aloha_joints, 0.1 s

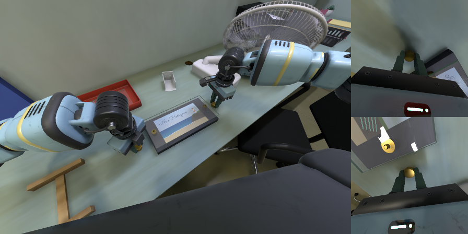R joints 127 48 -103 95 -89 79 -54, 558 -282 769, 1 -1 -100, 98 18 1, 25. L joints 108 30 -83 120 -102 96 141, 415 89 768, 0 -1 -100, 80 -60 0, 25. Torso joints 296. Base. Camera 219 -15 1187, 58 -12 -81, -21 -98 0
[1.889, 0.532, -1.444, 2.090, -1.787, 1.668, 2.454, 0.23, 2.220, 0.833, -1.805, 1.653, -1.560, 1.375, -0.940, 0.23, 0.296, 0.000, 0.000, 0.000]

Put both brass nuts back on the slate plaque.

[1.911, 0.531, -1.422, 2.097, -1.755, 1.689, 2.460, 0.16, 2.257, 0.840, -1.782, 1.666, -1.534, 1.422, -0.939, 0.15, 0.296, 0.000, 0.000, 0.000]
